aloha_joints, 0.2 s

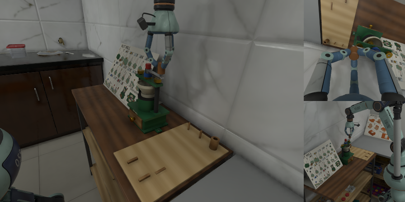R joints 8 21 88 0 63 -84, 510 -81 276, 1 -2 -100, 25 97 -2, 20, tips 0 -19 146, 15 8 146, -16 8 146. Torso joints 271. Base. Camera 196 -485 394, 51 73 -45, 83 -55 4
[0.148, 0.360, 1.528, 0.000, 1.101, -1.462, 0.14, 0.000, -0.019, 0.146, 0.015, 0.008, 0.146, -0.016, 0.008, 0.146, 0.271, 0.000, 0.000, 0.000]

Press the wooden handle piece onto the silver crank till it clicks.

[0.149, 0.368, 1.531, 0.000, 1.090, -1.462, 0.04, 0.000, -0.004, 0.138, 0.000, -0.003, 0.137, 0.000, -0.003, 0.136, 0.271, 0.000, 0.000, 0.000]
